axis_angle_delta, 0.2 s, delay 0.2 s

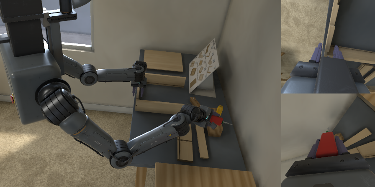R 751 -345 290, 85 0 -53, -50 -30 -81, 46. L 633 194 101, 0 0 -100, 84 -54 0, 40. Base. Camera -121 -1002 1192, 43 67 -61, 87 -49 8

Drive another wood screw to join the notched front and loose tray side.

right position: -3.1 10.7 -7.7; rotation: -0.19 -0.45 0.87 23.8; gripper: 3.6
left position: 0.0 0.0 0.0
base: 0.0 0.0 0.0
